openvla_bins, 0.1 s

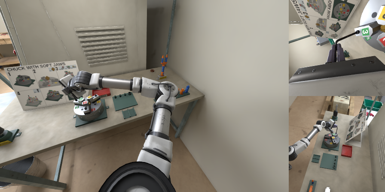R -440 -30 544, -81 17 56, 47 76 45, 5. Base. Camera 546, 0 -74 -67

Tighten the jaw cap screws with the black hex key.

128 128 128 128 134 133 1 128 128 128
